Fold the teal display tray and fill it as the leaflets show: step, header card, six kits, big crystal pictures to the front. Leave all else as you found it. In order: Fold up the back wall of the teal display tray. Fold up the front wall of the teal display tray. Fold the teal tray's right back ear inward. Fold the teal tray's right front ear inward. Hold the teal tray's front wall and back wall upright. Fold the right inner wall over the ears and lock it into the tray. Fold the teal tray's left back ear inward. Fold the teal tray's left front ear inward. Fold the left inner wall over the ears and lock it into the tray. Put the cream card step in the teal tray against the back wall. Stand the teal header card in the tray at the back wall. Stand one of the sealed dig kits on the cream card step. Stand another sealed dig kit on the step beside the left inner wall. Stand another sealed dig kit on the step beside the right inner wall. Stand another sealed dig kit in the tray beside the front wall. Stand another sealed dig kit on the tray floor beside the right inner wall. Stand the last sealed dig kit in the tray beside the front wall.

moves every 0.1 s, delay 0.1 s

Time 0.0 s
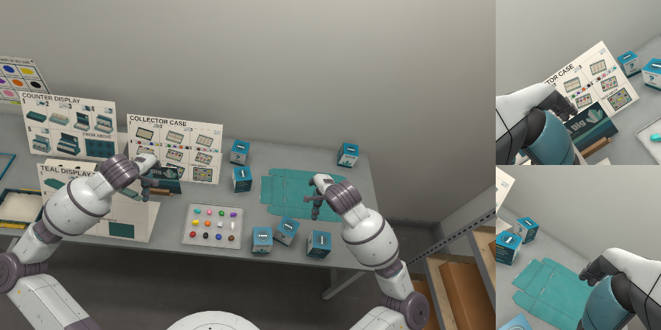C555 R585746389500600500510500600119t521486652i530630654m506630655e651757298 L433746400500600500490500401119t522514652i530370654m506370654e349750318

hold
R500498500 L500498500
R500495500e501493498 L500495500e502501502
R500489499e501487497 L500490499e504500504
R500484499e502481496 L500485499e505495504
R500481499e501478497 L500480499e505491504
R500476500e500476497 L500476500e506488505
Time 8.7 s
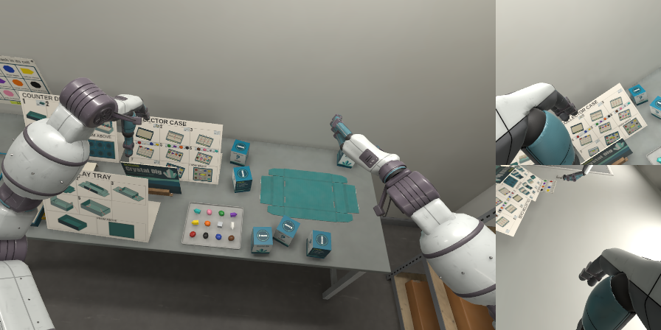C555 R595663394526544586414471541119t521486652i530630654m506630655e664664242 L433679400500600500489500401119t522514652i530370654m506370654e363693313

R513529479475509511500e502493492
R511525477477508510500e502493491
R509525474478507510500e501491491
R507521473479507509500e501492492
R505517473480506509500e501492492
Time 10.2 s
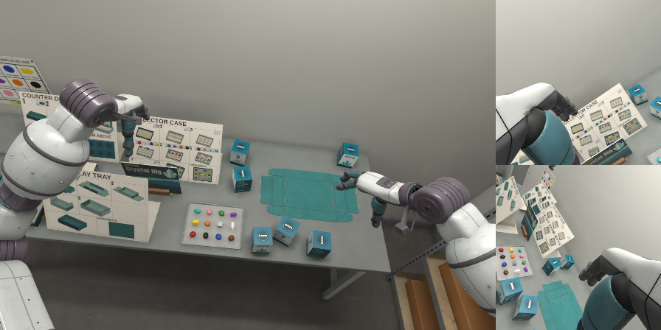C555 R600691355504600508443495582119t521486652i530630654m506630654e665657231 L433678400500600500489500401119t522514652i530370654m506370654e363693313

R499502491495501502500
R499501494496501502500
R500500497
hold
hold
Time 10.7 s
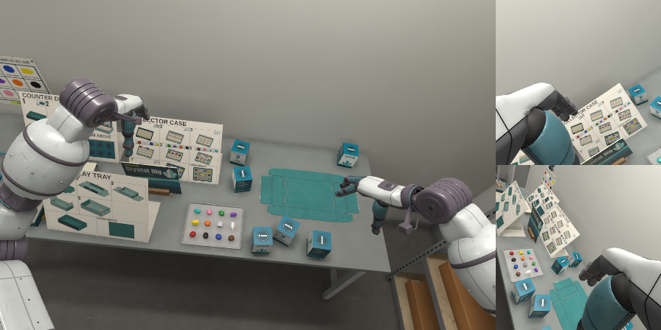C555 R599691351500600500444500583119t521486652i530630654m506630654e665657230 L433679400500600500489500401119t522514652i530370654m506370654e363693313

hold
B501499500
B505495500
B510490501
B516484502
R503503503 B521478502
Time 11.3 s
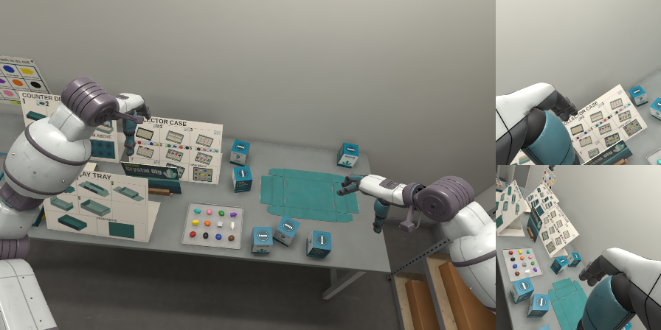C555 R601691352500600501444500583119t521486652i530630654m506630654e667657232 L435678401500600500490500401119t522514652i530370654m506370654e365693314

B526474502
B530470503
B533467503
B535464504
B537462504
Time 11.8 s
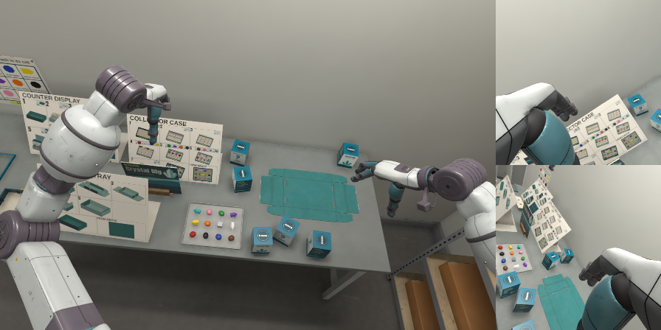C555 R616691366500600500443500582119t521486652i530630654m506630654e682657245 L450678414500600500490500400119t522514652i530370654m506370654e379693325

B539461504
B539460503
B539461503
B538462504
B536464504
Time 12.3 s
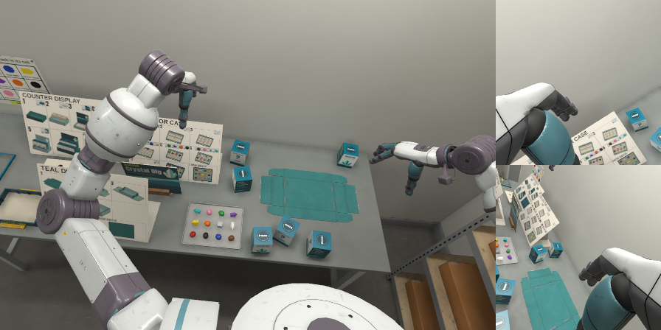C555 R636692386500600500442500582119t521486652i530630654m506630654e703657265 L469679431500600500492500400119t522514652i530370654m506370654e399694341

B533466504
B530469503
B527473502
B522478502
B517483502
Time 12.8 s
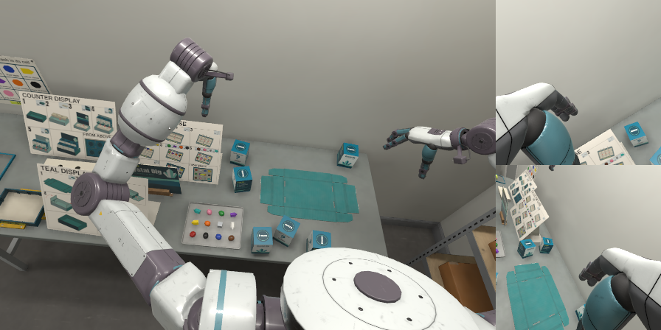C555 R651692401500600500441500581119t521486652i530630654m506630654e720657282 L484679445500600500493500400119t522514652i530370654m506370654e416693354

L497500498500500500500 B512488501
B507493500
hold
hold
hold
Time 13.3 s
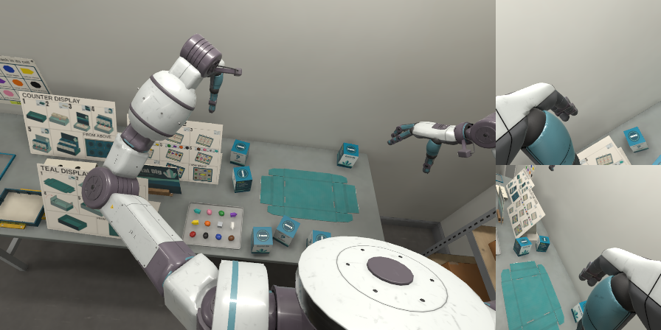C555 R656692405500600500441500581119t521486652i530630654m506630654e726657288 L488679449500600500493500400119t522514652i530370654m506370654e421693359

hold
hold
hold
hold
hold
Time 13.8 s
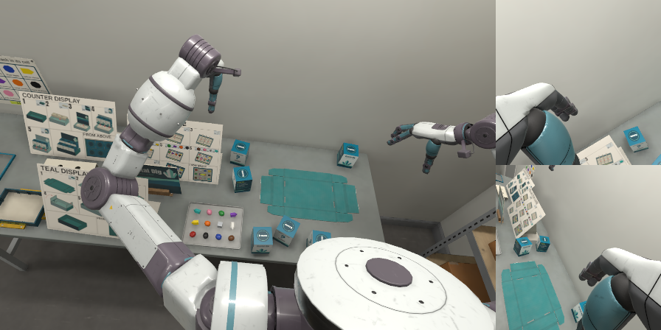C555 R655692405500600500441500581119t521486652i530630654m506630654e726657287 L488679449500600500493500400119t522514652i530370654m506370654e421693359

hold
hold
hold
Ri499500500m500492500
Ri496500500m500460493
Ri493500499m501433467
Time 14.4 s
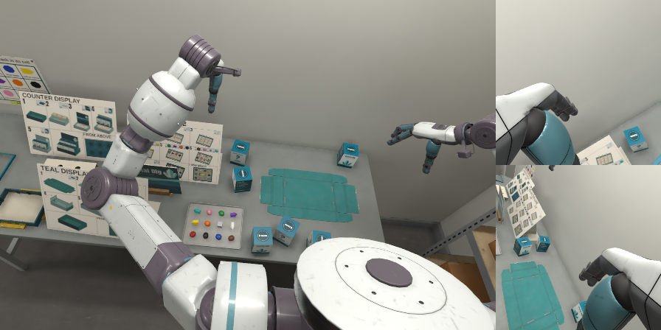C555 R655691405500600500441500581119t521486652i530630654m506628654e726657287 L488679448500600500493500400119t522514652i530370654m506370654e421693359

Ri493500499m502439446
Ri497500500m499466453
Ri497502499m500492474
Ri499500500m501498489
Ri499500500m501499494
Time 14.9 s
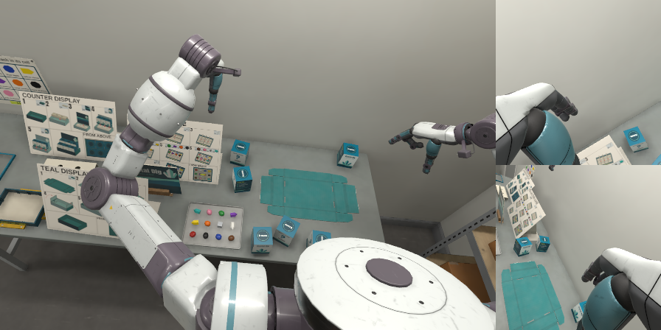C555 R655691405500600500441500581085t522486652i523629653m507555599e726657287 L488679448500600500493500400119t522514652i530370654m506370654e421693359

hold
R497507503t500502501i499491502 L506505498500502500500t500498501i500502501m500502500
R489527512499500499500t500506502i499488502 L523520493500508500500t500495501i500506501m500506500
R481548522497500499500t500509501 L540537489500514500500t500492501i500508501m500509500
R477559528497500499500t500511501i500493500e490494534 L548546487500518500500t500490501i500509500m500511500
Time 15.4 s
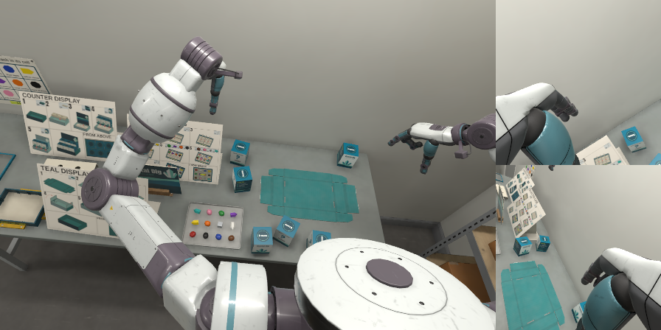C555 R654695407500600500441500581079t522488652i521621655m508554593e726656289 L491681447500600500489500401118t522511653i530373654m506372654e421695359

R477560529497500499500t499510500i500492500e488496537 L548546488500518500500t500489500i500510500m500511500
R477558527498500499500t499510500i500490500e486496538 L549544486500518499500t500498500i500499500m500501500
R476558526498500499500t500510500i500490499e483499542 L549543484500518499500t500489501i500506501m500503500
R476558526498500499500t500510500i500490493e481501544 L549544484500518499500t499498500i500502500m500502500
R477560527498500499500t501509496i502490487e479506545 L549545485500518500500t499497500m500505500
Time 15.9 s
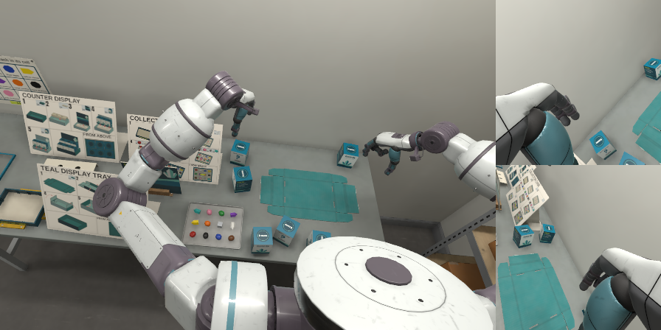C555 R643725421502600493441507581055t521505654i521607655m508554593e720654309 L515704439499600500459500409096t522499654i530382655m506383654e425708358

R477560528498500499500t501509490i501495492e477509545 L550547486499518500500t500500499i500501499m500504500
R477558529499500499500t502509485i502497492e475511544 L549543487500518499500t500496500i500502500m500502500
R477559527498500499500t502509494i500497500m500500499e472514545 L549545486500518499500t501482500i500511501m500506500
R477560526498500499500t499498504i500499497m500501500e470519545 L548546485500518499500t500501500i500501500m500501500
R476558527499500499500t499500500i501499497e468522543 L549544485500518499500m500499500
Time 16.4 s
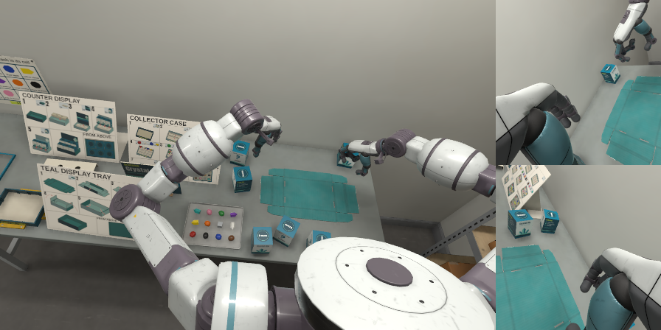C555 R632755434504599488441512580034t523520641i523596642m508554593e708659333 L540726431499600500433500426080t521491654i530390655m506389654e434721360

R477559528499500499500t500502496i500499500e466526541 L549544486500518499500
R478558527498500499500t501513493i501490500m500500497e465529538 L549545486500518499500
R480554525t500499497i500500498m500499500e466529534 L549545486500517500500
R483544521499501499500t500499499i500501499e471526526 L548545485499517500500
R488531515t500503499i500497498m500500498e478520518 L549543485500518499500
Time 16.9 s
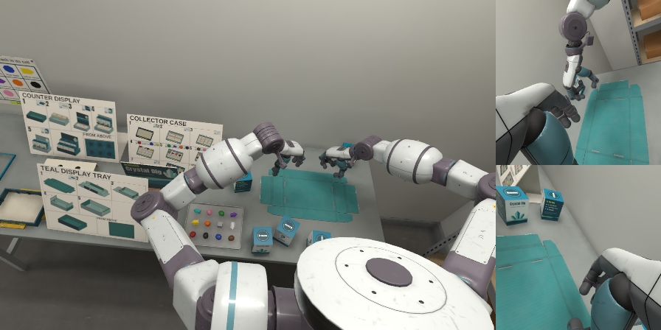C555 R621784447505598483441517579025t523527639i524589640m508555591e692672354 L564749423499600500413500450087t521495653i530388655m506388654e447733362

R493514509t501498497i500502499m500500501 L549543485500518499500
R498505502t500497499i499503500m500500501 L549545484500518499500
Rt500496498i499505499m500500502 L549545484500518500500
L549544485500517500500
Ri500500499 L549544485500517500500
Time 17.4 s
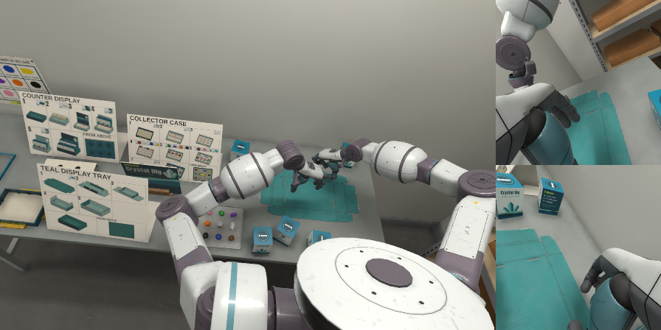C555 R618792451506598483442517580031t523522638i524594639m508554593e686678359 L588771414500600500402500480087t521496653i530388655m506388654e464743364

L545542486500516499500
L537534489501514499500
L526524492501510499500
L514512496
hold
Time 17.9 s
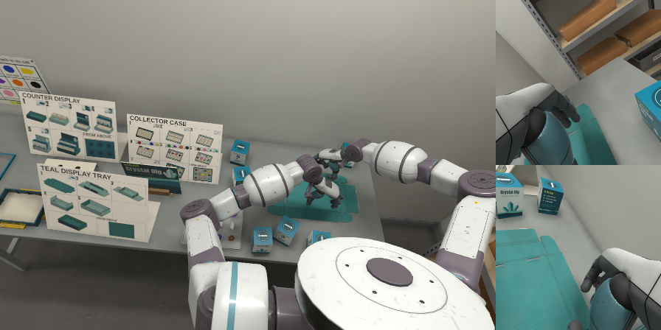C555 R618792452506598483442517580031t524522636i524594638m508554593e686678359 L609790407500600500400500505087t521496653i530388655m506388654e482749365

L499499501500500500500
L499499500
R500501501 L500501500
R502511513 L501518499
R505525531 L502540499
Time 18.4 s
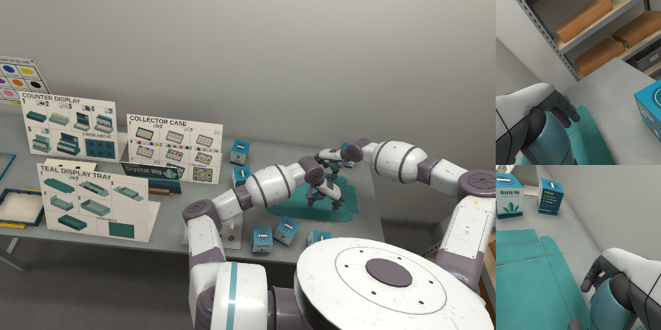C555 R618792452506598483442517580031t524522636i524594638m508554593e686678359 L610791407500600500400500507087t521496653i530388655m506388654e483750365

R505537536 L502550498
R505537531e474535514 L502541500
R503529520e480524509 L502525501
R502522511 L501518498
R501519503501500499500 L500511498
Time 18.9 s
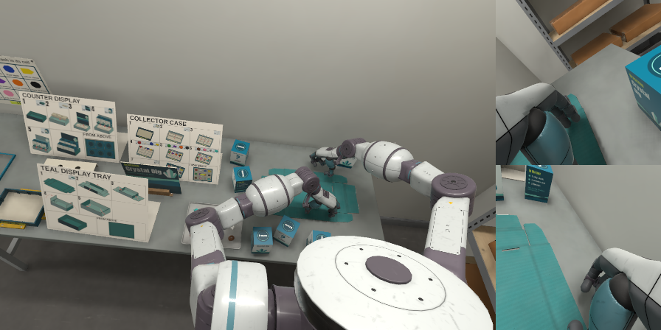C555 R620806465505598482442518579031t523522636i524594638m508554593e676693365 L611809407500600500400500507087t521496653i530388655m506388654e486756360

R501514502
R500510502
R500510500 L500501500500501500500
hold
R500501500
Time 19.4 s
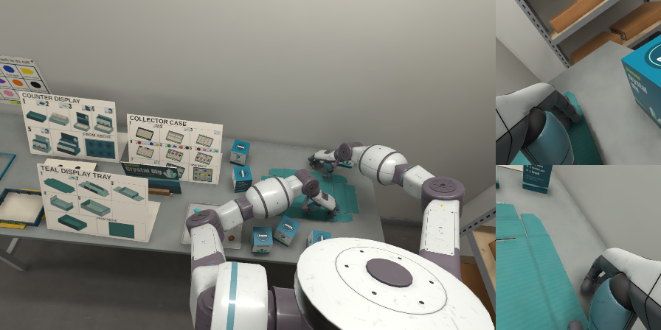C555 R620814466506598482442518580031t523522636i524594638m508554593e672699366 L611812406500600500400500507087t521496653i530388655m506388654e486757359

hold
hold
hold
L500502500
L500507500
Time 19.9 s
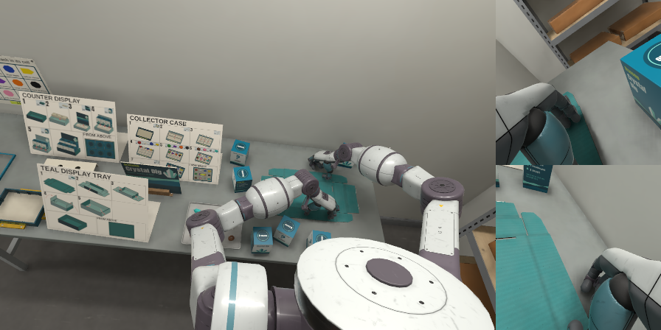C555 R620814466506598483442517580031t523522636i524594638m508554593e672699366 L611812406500600500400500507087t521496653i530388655m506388654e486757359

L500512500
L499513500
L499514500
Lt500499500
hold
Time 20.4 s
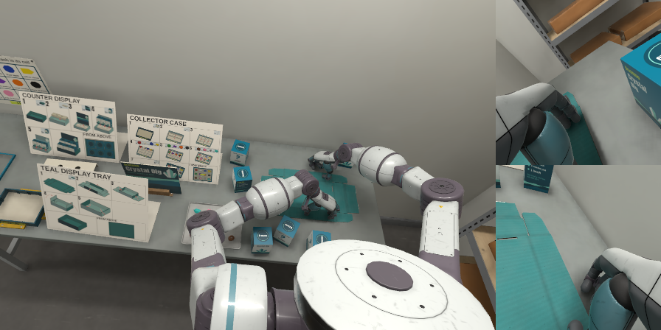C555 R620814465506598483442517580031t523522636i524594638m508554593e672699366 L611812406500600501400500507087t521497653i530389655m506390654e487757359

L498514500
Lt501498500m499498501
hold
Lt501497501m499497502
Lt501497501i501499500m500497502
R500500503
R500502502
R500503502 Lt501496501m500496502
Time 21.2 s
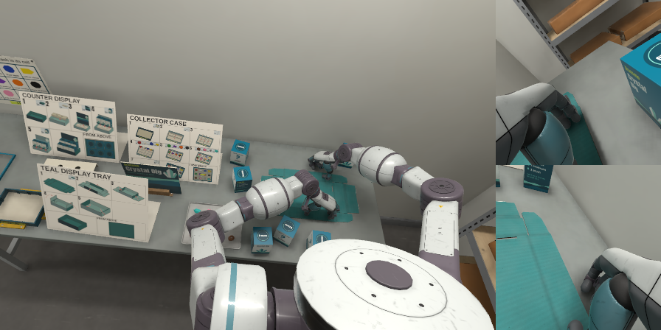C555 R620814466506598483442517580031t523522636i524594638m508554593e672700366 L611812406500600501400500507087t521497653i530388655m506390654e487757359

Lt501496500
hold
Lt501496500m499496502
R501500502
Lm499495502
hold
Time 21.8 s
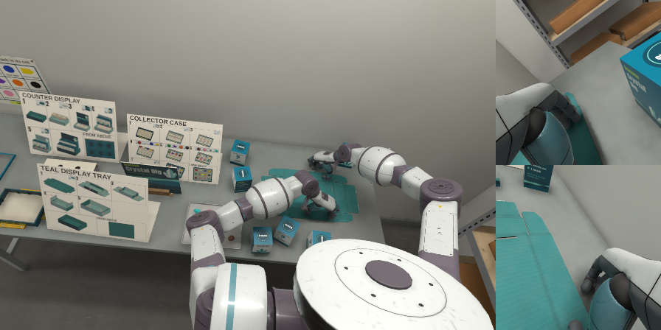C555 R620815466506598483442517580031t523522636i524594638m508554593e672700366 L611812406501600501400501508087t521496653i530388655m506389654e486757359

R502501503
R502501504 Lt501495501
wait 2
Lm499495502
hold
Lm499494501
R501503502
R501504502
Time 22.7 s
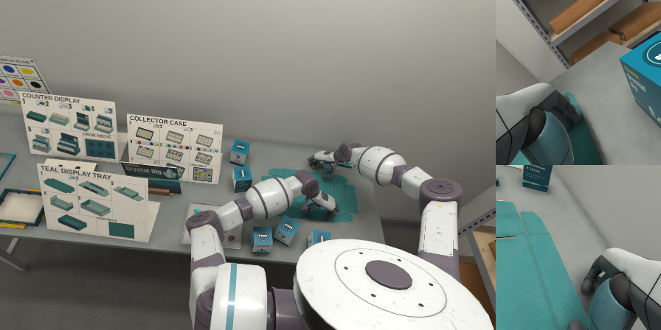C555 R620815466506598483442517580031t523522636i524594638m508554593e672700366 L611812406501600501400501508087t521496653i530388655m506389655e486757359

R501504501
R501503501
Ri500501501
Lt501496500
hold
R501503499
R500503495 Lm499494502
R500503491
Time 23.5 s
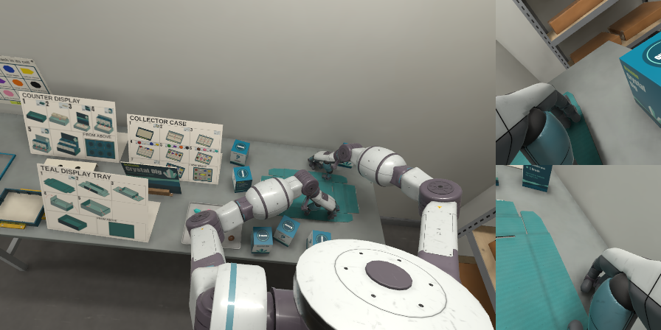C555 R621815466506598483442517580031t523522636i524594638m508554593e672701366 L611812406501600501400500508087t521496653i530388655m506388654e486757359

R500503490e507493498
R501503492e504494499
R500504496499499500500i500500501e501497500
hold
Ri500496500
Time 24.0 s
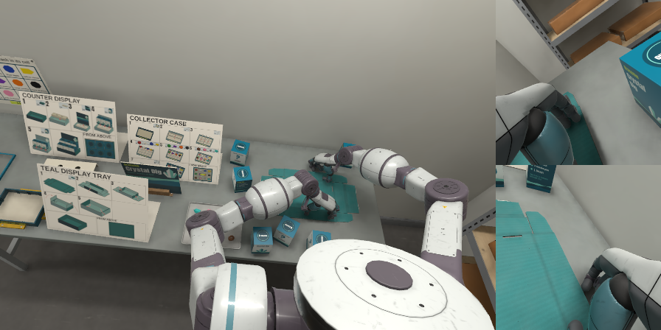C555 R621815463506599484442517580033t523522636i523598639m508554593e675698365 L611812406501600501400501508087t522496653i530388655m506389654e486757359

hold
Ri500495500
R500505497i501495500
R500505496
Ri501494499
R499505496i501493499
Ri501492499
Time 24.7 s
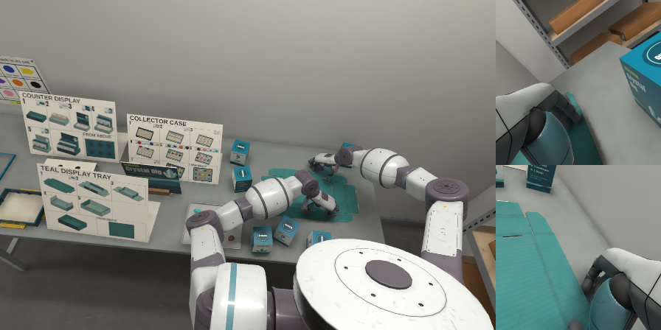C555 R621815463505599484442516580033t524522636i523598639m508554593e675698365 L611812406501600501400501508087t521496653i530388655m506389654e486757359

Lt501495501m498493501
Ri501491498
R499502497i501490498
R499498496
R500491496i502489498
R500485496i502488498 Lt500496500
R500481495i502487497 L499514500
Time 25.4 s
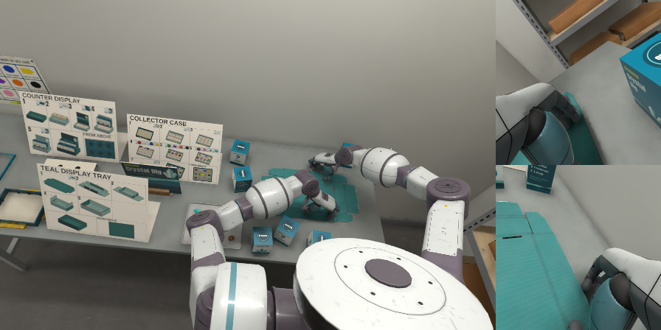C555 R620813463506598484443517580034t524522636i523598639m508554593e676696365 L611812406500600501400500508087t522495654i530388655m506388654e486757359

R500478493i502487497
R500475490i502487497e512477496 Lm498493502
R500471487i502486496e514474495 Lt499496500
R499468483e516472492
R499465478i502485496e519471488
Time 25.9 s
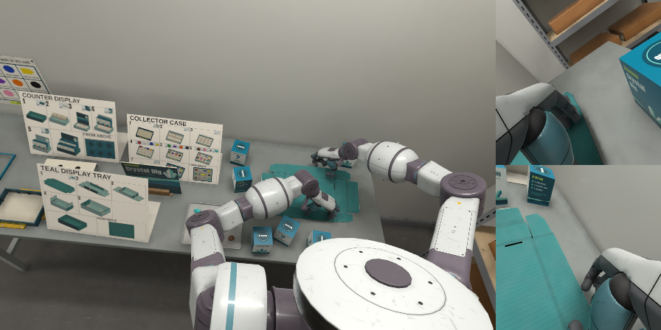C555 R620799461506599484443516580033t523522636i523597639m508554593e681686363 L611812406501600501400501508087t522495653i530388655m506388654e486757359

R500463472e521469485
R500463466i502486497e524468482 Lt499497501
R500466461e524470480 Lt498497501
R500471458i502488498e524474478 L500514501
R501490478i501492500e511489489 Lm499494501
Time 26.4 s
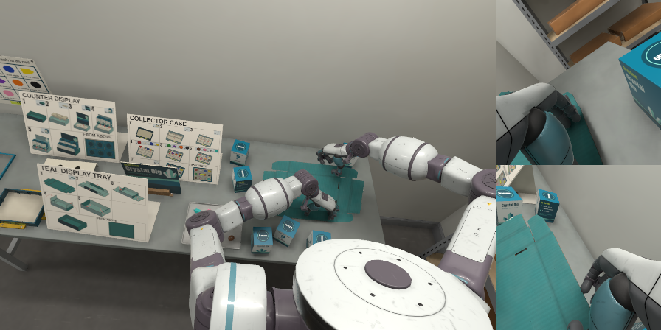C555 R619778449506599485443515580030t523522636i524591636m508554593e691669354 L611812406501600501400501508086t522495654i530388655m506388655e486757359

R503520509i501494501e491512509
R504544534i500497501e476531523 Lt499499500i499501500m500497501
R504555541i500498502e470540526 Lt500497500i499504500m501501500
R503552537i500499502e470540523 L499515502t500492500i500507500m500503500
R503542533i500499502e472536520 Lt500490500i500507500m500504500
